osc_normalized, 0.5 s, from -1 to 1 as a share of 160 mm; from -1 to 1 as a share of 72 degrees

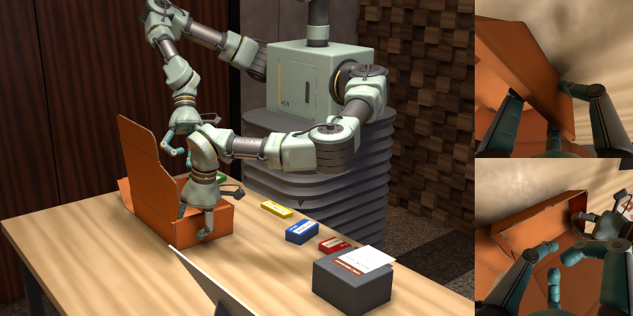R 449 -37 150, 27 50 -82, 67 51 54, 10, tips 0 0 147, 17 9 108, -17 10 108. L 531 123 33, 5 -17 -98, 4 99 -17, 6, tips 0 15 144, 6 -6 141, -8 -6 141. Base. Camera 1166 1147 657, -56 -76 -34, -80 60 -1

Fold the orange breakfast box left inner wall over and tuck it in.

[-0.002, -0.003, 0.001, 0.000, 0.000, 0.000, 0.86, 0.000, 0.000, 0.000, 0.000, 0.000, 0.000, 0.000, 0.000, 0.000, -0.001, 0.014, -0.038, 0.082, 0.000, -0.001, 1.00, 0.000, -0.022, -0.008, -0.002, 0.023, -0.003, -0.001, 0.011, 0.004, 0.000, 0.000, 0.000]
